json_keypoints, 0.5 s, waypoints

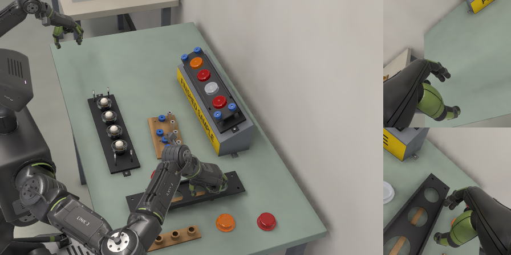R 479 -347 79, 0 0 -100, 99 -17 0, 59, tips 15 10 125, 23 83 126, 6 84 125, -10 40 66, -21 39 60. L 370 474 134, 1 1 -100, -100 4 -1, 62, tips 15 -8 124, 24 -85 125, 7 -85 125, -10 -40 66, -21 -39 60. Base. Camera -95 -1113 1261, 40 60 -70, 86 -51 5
{"right": {"points": [479.2, -346.9, 199.1, 439.9, -340.0, 79.3, 517.6, -353.3, 79.0], "thumb": [15.1, 9.8, 124.8], "index": [23.4, 83.5, 125.6], "middle": [6.3, 84.0, 125.3], "ring": [-9.9, 40.2, 66.2], "little": [-21.5, 39.3, 59.7]}, "left": {"points": [368.8, 472.9, 253.8, 329.0, 475.5, 133.5, 411.0, 471.8, 134.2], "thumb": [14.5, -8.1, 124.3], "index": [23.8, -85.2, 125.5], "middle": [6.6, -85.4, 125.1], "ring": [-10.1, -40.5, 66.2], "little": [-20.9, -39.5, 59.7]}, "base": [0.0, 0.0, 0.000]}

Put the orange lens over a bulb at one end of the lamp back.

{"right": {"points": [496.8, -445.6, 191.0, 458.9, -432.5, 71.2, 533.1, -460.8, 70.9], "thumb": [15.2, 9.5, 124.8], "index": [23.8, 83.5, 125.6], "middle": [6.3, 84.2, 125.3], "ring": [-9.9, 40.6, 66.1], "little": [-21.3, 39.3, 60.0]}, "left": {"points": [368.8, 472.5, 254.0, 328.8, 475.0, 133.6, 411.0, 471.4, 134.3], "thumb": [14.6, -8.2, 124.4], "index": [23.8, -85.6, 125.5], "middle": [6.6, -86.0, 125.1], "little": [-21.3, -39.5, 58.9]}, "base": [0.0, 0.1, 0.000]}
